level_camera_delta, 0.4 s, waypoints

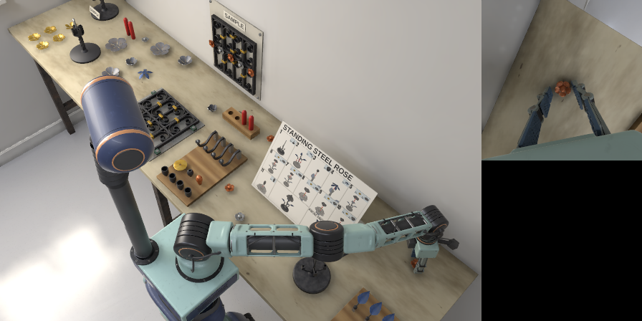R 595 1442 659, 14 99 -1, -6 0 -100, 48. Base. Camera 1468, 0 80 60, 100 0 0

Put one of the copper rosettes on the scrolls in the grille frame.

R500500500500501500453 B500500500
